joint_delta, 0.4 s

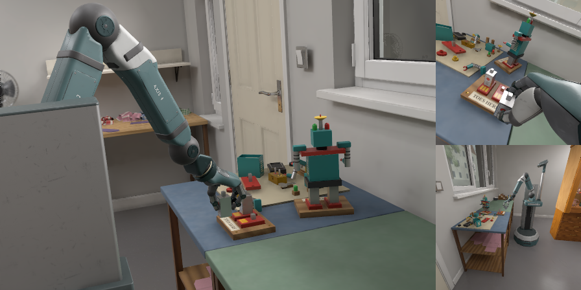R joints 66 21 132 -14 32, 289 -434 98, 35 0 -94, -2 -100 0, 27, tips 15 26 125, 24 68 126, 7 69 125. Torso joints 561. Base. Camera -954 -78 557, 94 -27 -22, -29 -95 -8

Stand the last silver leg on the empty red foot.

R502509484507501486t502516496i499491498m500493498 B500500500
